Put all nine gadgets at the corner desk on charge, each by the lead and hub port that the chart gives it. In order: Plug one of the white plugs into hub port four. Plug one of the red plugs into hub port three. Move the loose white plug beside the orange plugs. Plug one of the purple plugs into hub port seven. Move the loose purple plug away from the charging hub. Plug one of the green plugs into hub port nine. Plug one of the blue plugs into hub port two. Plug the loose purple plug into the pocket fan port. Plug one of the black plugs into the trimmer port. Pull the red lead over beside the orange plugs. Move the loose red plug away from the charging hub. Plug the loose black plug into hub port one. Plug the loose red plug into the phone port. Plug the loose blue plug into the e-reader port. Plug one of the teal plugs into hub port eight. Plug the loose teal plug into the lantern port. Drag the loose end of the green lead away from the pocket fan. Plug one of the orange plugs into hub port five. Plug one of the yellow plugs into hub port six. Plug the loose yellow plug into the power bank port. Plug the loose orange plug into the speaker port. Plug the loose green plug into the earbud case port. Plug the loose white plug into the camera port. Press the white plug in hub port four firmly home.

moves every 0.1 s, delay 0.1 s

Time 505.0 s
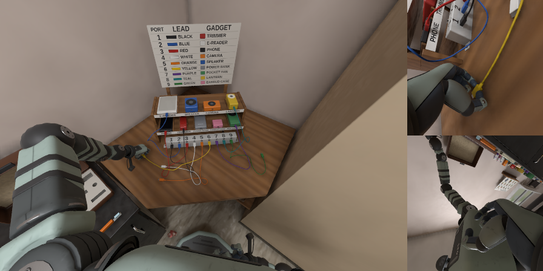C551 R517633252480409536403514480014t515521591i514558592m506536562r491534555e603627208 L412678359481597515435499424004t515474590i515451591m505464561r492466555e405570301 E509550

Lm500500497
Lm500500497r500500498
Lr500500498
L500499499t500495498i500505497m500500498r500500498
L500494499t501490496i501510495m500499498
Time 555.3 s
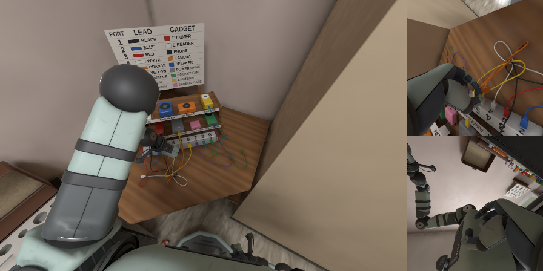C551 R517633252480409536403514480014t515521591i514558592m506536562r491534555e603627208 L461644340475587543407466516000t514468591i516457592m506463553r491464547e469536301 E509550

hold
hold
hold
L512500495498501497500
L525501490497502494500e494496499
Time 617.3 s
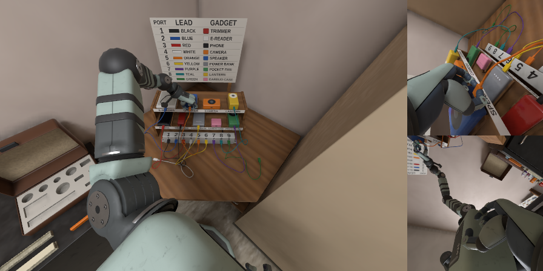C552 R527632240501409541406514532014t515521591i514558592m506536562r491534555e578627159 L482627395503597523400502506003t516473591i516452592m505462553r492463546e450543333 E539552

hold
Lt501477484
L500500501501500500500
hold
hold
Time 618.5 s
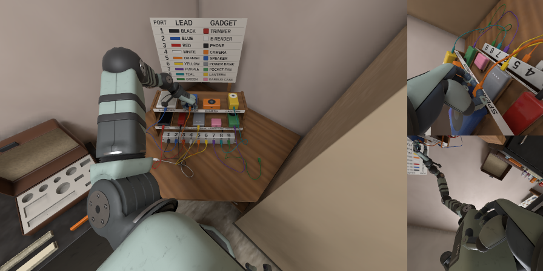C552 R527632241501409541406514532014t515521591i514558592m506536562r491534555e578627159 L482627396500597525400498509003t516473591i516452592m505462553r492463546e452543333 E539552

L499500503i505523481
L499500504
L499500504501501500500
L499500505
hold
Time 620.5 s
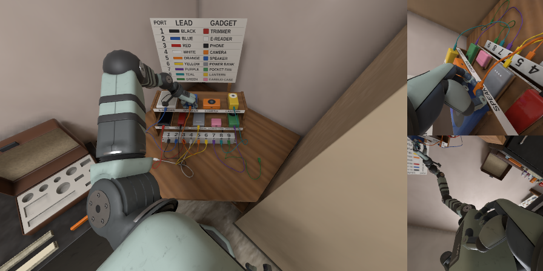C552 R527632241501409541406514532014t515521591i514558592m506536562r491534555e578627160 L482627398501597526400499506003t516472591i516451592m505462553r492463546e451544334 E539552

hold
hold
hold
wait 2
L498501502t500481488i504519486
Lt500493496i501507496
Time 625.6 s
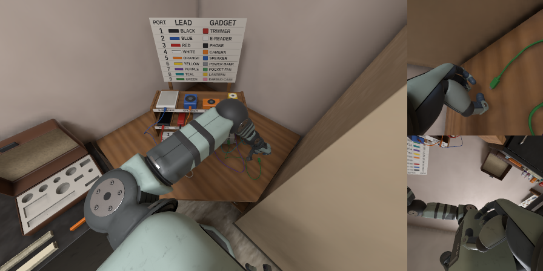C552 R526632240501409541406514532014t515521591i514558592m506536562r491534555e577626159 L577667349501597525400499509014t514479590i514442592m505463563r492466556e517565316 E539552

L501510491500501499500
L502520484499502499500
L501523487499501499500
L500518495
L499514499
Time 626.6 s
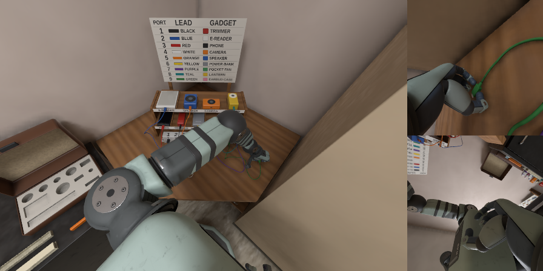C552 R526632240501409541406514532014t515521591i514558592m506536562r491534555e577626159 L578678344503597524401501511009t514476590i515446591m505463563r492466556e518574315 E539552

Li500504500
Lt500498500i501504501
Lt500498500i500504501
Lt500501500i500501500m500500499
Lt500498498i500502498m500500497r500500498
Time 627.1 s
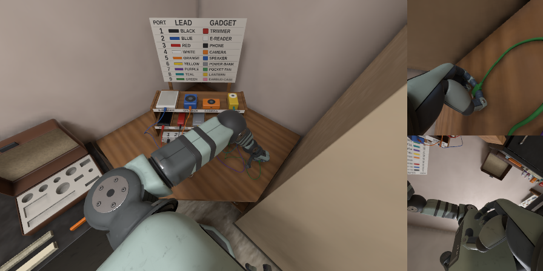C552 R526632240501409541406514532014t515521591i514558592m506536562r491534555e577626159 L578678344503597524401501511004t515473591i515450592m505463563r492466556e518574315 E539552

hold
Lt501495498i501503499m500500497r500500497
Lm500500497
Lr500500498
Lt500497499i500504499m500500497r500500498
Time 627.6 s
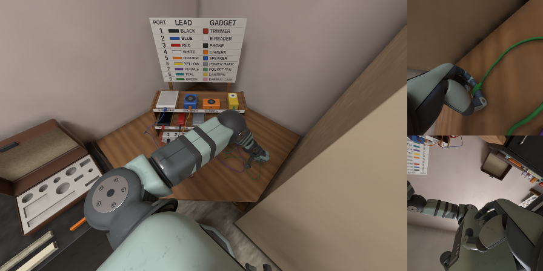C552 R526632240501409541406514532014t515521591i514558592m506536562r491534555e577626159 L578678344503597524401501511003t515473590i516451591m505463559r492466553e518575315 E539552

L498498499t500496498i500505498r500500498
L495482497t501491496i502510495m500500498r500500498
L491464493t501487494i502512493m500500498r500500498
L486449488t501489495i502511494m500500498r500500498
L480444483t501493498i499506497m500500498r500499498
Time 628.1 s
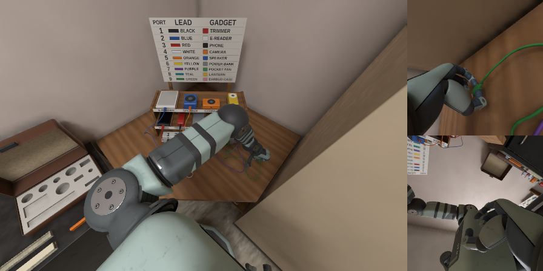C552 R526632240501409541406514532014t515521591i514558592m506536562r491534555e577626159 L576671343503597524401500511003t515473590i518452591m506463556r492466550e517566314 E539552

L473444485500499500500t502493497i497507496m500499498
L466449488t503491496i497508495r500499499
L458454495499498500500t502490495i499510494r500499499
L451460503499497500500t502488494i501511493
L447471513499497500500t502486493i502513493
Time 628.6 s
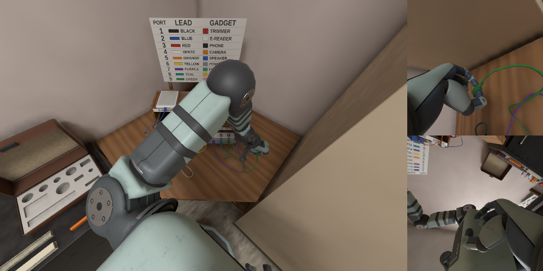C552 R526632240501409541406514532014t515521591i514558592m506536562r491534555e577626159 L562644337503597524400500509004t515473590i516451591m506462553r492465548e510536308 E539552

L446482522500497500500t502484491i503514491
L447492531500497500500t501486493i503512493r500499499
L450500537499497500500t500491496i501508496m500500499
L458508543499497500500t500494497i501506497
L465513547
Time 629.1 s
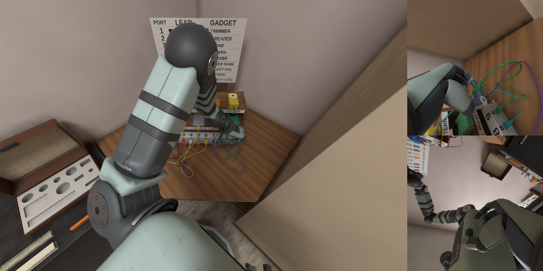C552 R526632240501409541406514532014t515521591i514558592m506536562r491534555e578627159 L535635350502597524400501504004t516473590i515451591m506462553r492463547e493528316 E539552

L474515542
L483513533t500492496i501508495
L492507518t500490495i502509494
Lt500493497i501506496
L500499499
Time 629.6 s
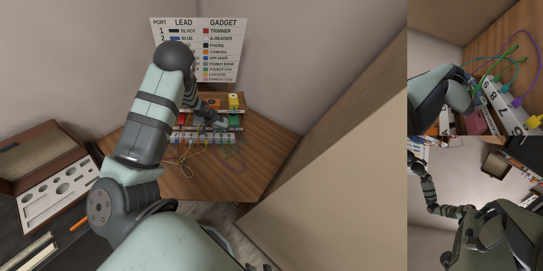C552 R526632240501409542406514532014t515521591i514558592m506536562r491534555e578626159 L522642369501597524400500502004t516473590i515451591m506462552r492463547e484537327 E539552

hold
hold
hold
hold
L500499498
hold
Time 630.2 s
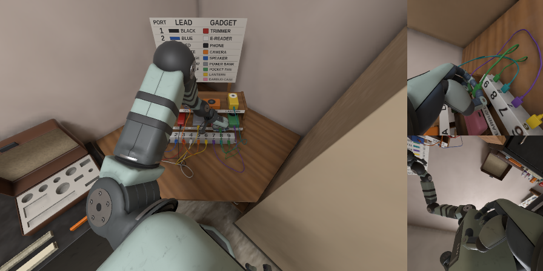C552 R526632240501409541406514532014t515521591i514558592m506536562r491534555e578626159 L522642369501597524400500502004t516473590i515451591m506462552r492463547e484538327 E539552

hold
hold
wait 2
L496507507498502500500t500492496i502508496m500500501
L492515515496505499500t500490495i502509495
L489520519495506498500i502510495
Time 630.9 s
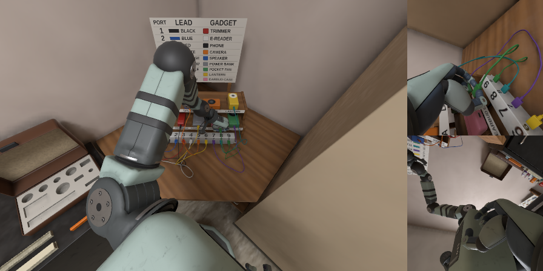C552 R526632240501409541406514532014t515521591i514558592m506536562r491534555e578627159 L522643370501597523400500503004t515473590i515451591m506462552r492463546e483539329 E539552

L489519519496505498500t500489495i501511494
L493511514498503499500t501489495
L498503508
L500498503
hold
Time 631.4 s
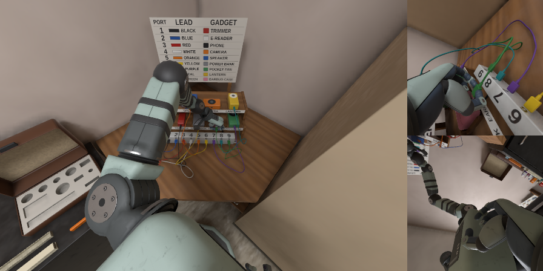C552 R526632240501409542406514532014t515521591i514558592m506536562r491534555e578626158 L519650378504598517401503510004t515473590i515451591m506462553r492463546e478551335 E539552

hold
hold
L500500500501498499500
L500500500502495499500
L500500500503495499500
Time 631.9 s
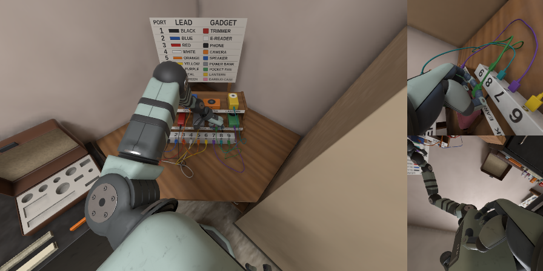C552 R526632240501409541406514532014t515521591i514558592m506536562r491534555e578626159 L519650379505598518400503509004t515473590i515451591m506462553r492463546e478551335 E539552

L500500500503496499500
hold
L499499500500499500500
hold
hold
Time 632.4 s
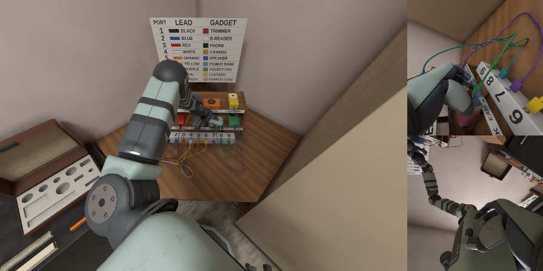C552 R526632240501409541406514532014t515521591i514558592m506536562r491534555e578626159 L519650379505598521400504503004t515473590i515451591m506462553r492463546e478550335 E539552

hold
hold
L500499498
hold
hold
hold
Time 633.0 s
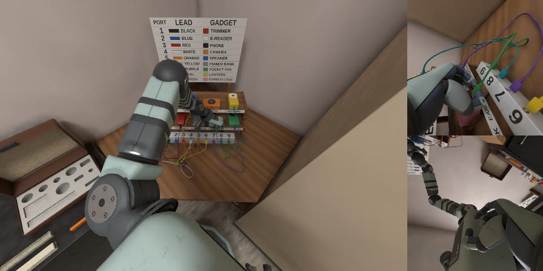C552 R526632240501409541406514532014t515521591i514558592m506536562r491534555e578626159 L519650379504598521400504503004t515473590i515451591m506462553r492463546e478550335 E539552

L499499499
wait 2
L500499500501499500500
L500499501
L500499502501500501500
L500499502
L500499502
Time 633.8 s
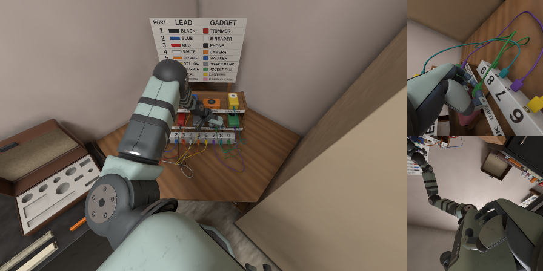C552 R526632240501409541406514532014t515521591i514558592m506536562r491534555e578626159 L519650380504598522400503502004t515473590i515451591m506462553r492463546e479550335 E539552

L499499502
Lt502487494i503513492
Lt501484492i503515490
Lt502482490i504517488
Lt502479488i505519486
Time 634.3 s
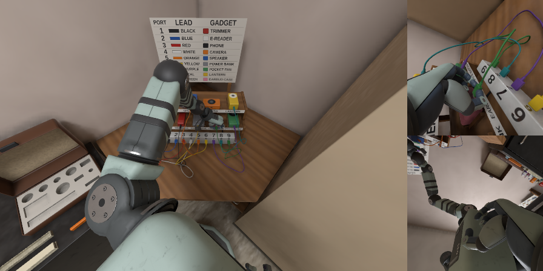C552 R526632240501409541406514532014t515521591i514558592m506536562r491534555e578626159 L519650381504597522400503503004t516473591i515451591m506462553r492463546e479550335 E539552

Lt502478486i505521484
hold
Lt502477485
L499500500
hold
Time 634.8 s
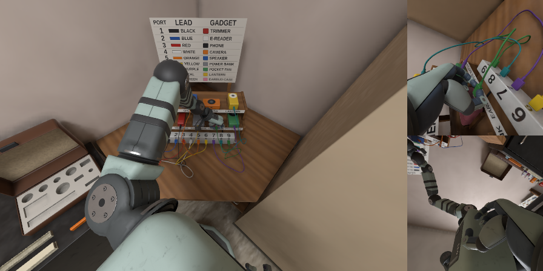C552 R526632240501409541406514532014t515521591i514558592m506536562r491534555e578626159 L519650381503597522400503503003t516472591i515451592m506462553r492463546e479550335 E539552

hold
hold
hold
L499500500501502501500t502477484i506522482
L498500500502504503500t502476483i506522481
L498500501502505504500
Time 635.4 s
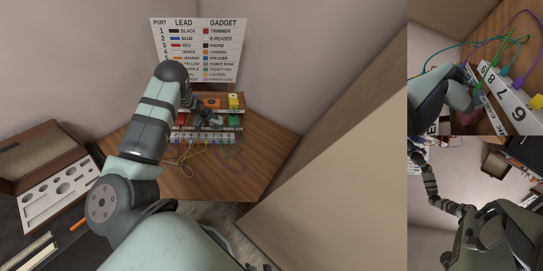C552 R526632240501409541406514532014t515521591i514558592m506536562r491534555e578627159 L519650381503597523400502505003t516472591i515451592m506462553r492463546e479550335 E539552

L498500501502504504500
hold
L498500501500501501500
hold
hold
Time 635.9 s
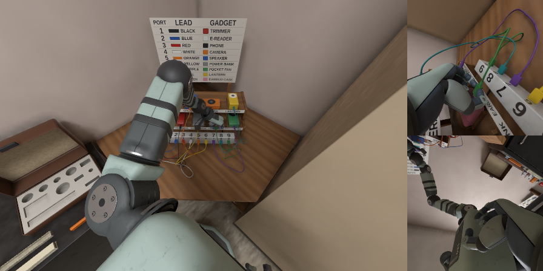C552 R526632240501409541406514532014t515521591i514558592m506536562r491534555e578627159 L518650381500597525401497510003t517472591i515451592m506462553r492463546e481550334 E539552

hold
L499500501
L499500502
L498500503
L498501503501501500500
L498501504
hold
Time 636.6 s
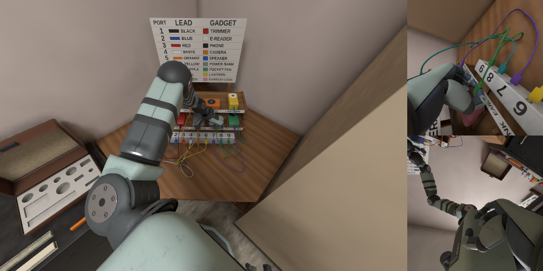C552 R526632241501409541406514532014t515521591i514558592m506536562r491534555e578627159 L518650382500597525401497511003t517472591i515451591m506462553r492463546e481551335 E539552

L498500504
hold
hold
hold
Lt500476482
hold
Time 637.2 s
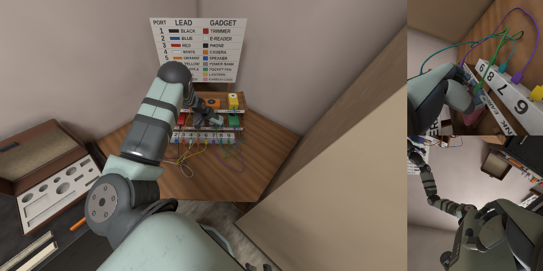C552 R526632241501409541406514532014t515521591i514558592m506536562r491534555e578627159 L518650382500597525401497511003t517472591i515451592m506462553r492463546e481551335 E539552

hold
L498500501
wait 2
L498500502
L498500503501501500500
L498500504
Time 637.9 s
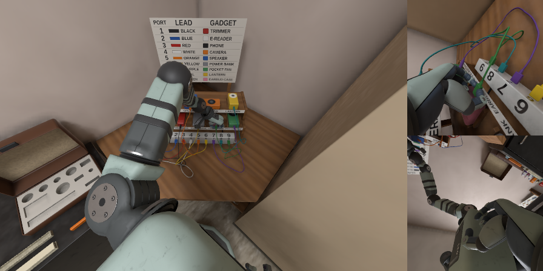C552 R526632240501409541406514532014t515521591i514558592m506536562r491534555e578627159 L518650382500597525401497511003t517472591i515451592m506462553r492463546e481551335 E539552

hold
hold
L498500503
Lt499481488i504519486
Lt499493496i501507496
Lt500501500i500500501
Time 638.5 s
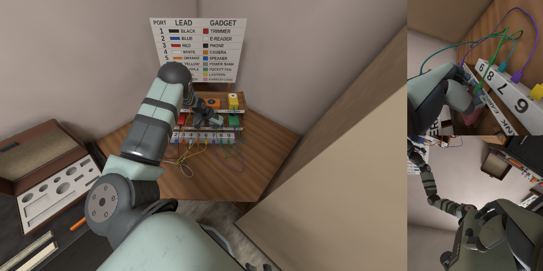C552 R526632241501409541406514532014t515521591i514558592m506536562r491534555e578627160 L518650383500597526401497512003t517472591i515451592m506462553r492463546e481551335 E539552

Li500499500
L498500502t500502500i500499500
Li500499499
Lt500503500i500497500
Lt500504500i499496499
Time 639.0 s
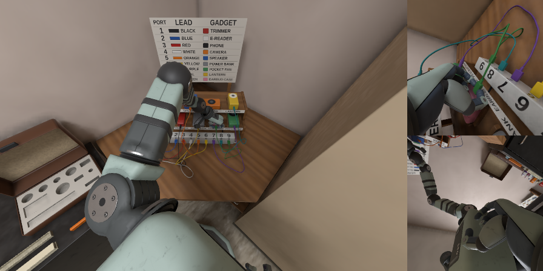C552 R526632240501409541406514532014t515521591i514558592m506536562r491534555e578626159 L518650383500596526401497512006t517474591i515449592m506462553r492463546e480551334 E539552

Li499496499
Li500498500m500500501r500500501
L500498499t499502500i500498501m500501504r500501504
L500493496t498501500m500500505
L500487493500500499500i500499500m500500505r500501504
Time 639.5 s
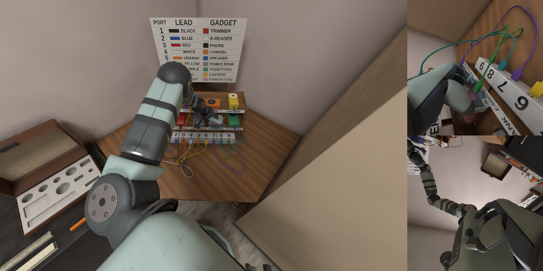C552 R526632240501409541406514532014t515521591i514558592m506536562r491534555e578626159 L518650383500597526401497512012t517478591i515444592m506463555r492464549e480551334 E539552

L499477488m500500505r500501504
L498468482500499499500t499499500r500501504
L495466471500496499500m500501503r500501504
L488470461500493499500
L474478452499490500500r500501501
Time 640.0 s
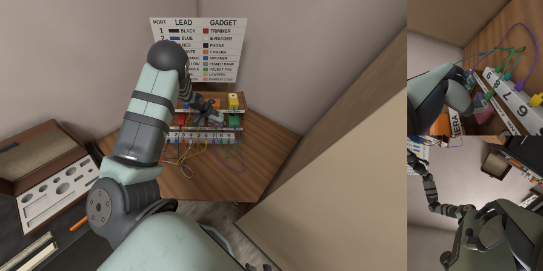C552 R526632240501409541406514532014t515521591i514558592m506536562r491534555e578626159 L516637373501596526400499508011t515477591i515444592m506463561r492466555e480538328 E539552

L461487448499488500500
L450498451499488500500
L445507458499487500500
L441514470499482500500
L440517480499477499500
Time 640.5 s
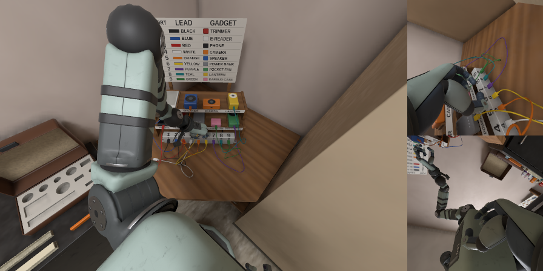C552 R526632241501409541406514532014t515521591i514558592m506536562r491534555e578627159 L493634350495597525401499485011t515477591i515444592m506463562r492466555e471523320 E539552

L438519487499474499500
L439519491499474500500
L447519494499474501500
L457517495500474501500
L463517497500474500500
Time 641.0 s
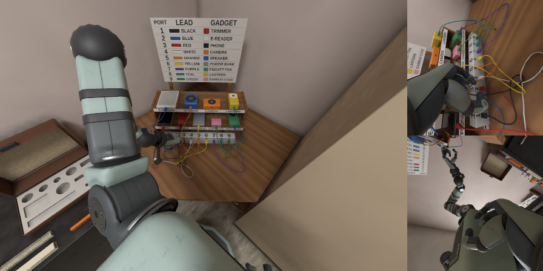C552 R527632240501409541406514532014t515521591i514558592m506536562r491534555e578627159 L462644345485597519419499442011t515477591i515444592m506463562r492466555e449530325 E539552

L465517498500475500500
L466518499500475501500
L467520499500474501500
L467526501500474500500
L466531502500475500500
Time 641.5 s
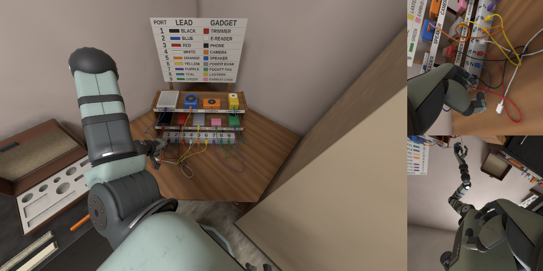C552 R527632241501409541406514532014t515521591i514558592m506536562r491534555e578627159 L443655344478597511454499411011t515477591i515444592m506463562r492466555e438541329 E539552

L471531502500479500500
L479525502500484500500
L489514501500491500500
L496504499
L500499498500499501500
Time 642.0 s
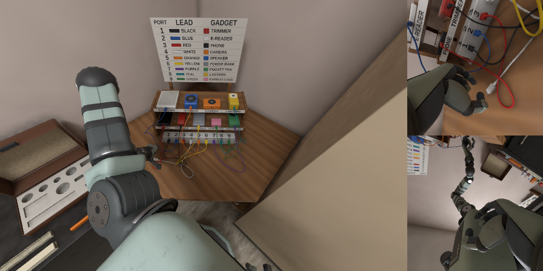C552 R527632240501409542406514532014t515521591i514558592m506536562r491534555e578627159 L432667345476597504482500402011t515477591i515444592m506463562r492466555e432553331 E539552

hold
L501499499
hold
L500501500
L497511503501502499500e486513497
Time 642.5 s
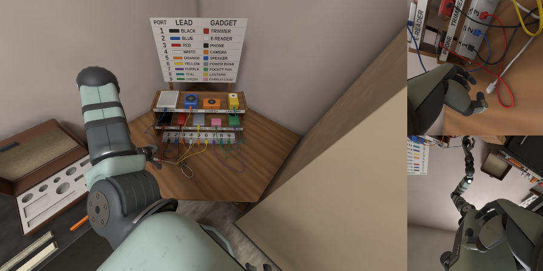C552 R527632241501409541406514532014t515521591i514558592m506536562r491534555e578627159 L432667345476597504482499402011t515477591i515444592m506463562r492466555e432553331 E539552

L495521505501504499500
L496522504
L499518502
L501511499
L501506498
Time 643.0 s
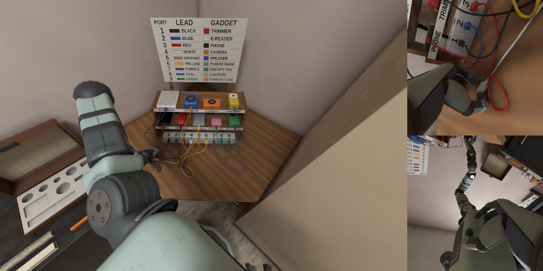C552 R527632240501409542406514532014t515521591i514558592m506536562r491534555e578627159 L431677347477597505479500402011t515477591i515444592m506463562r492466555e425561329 E539552

L503502498
L504501498
L505500498
L505500499
L503500499
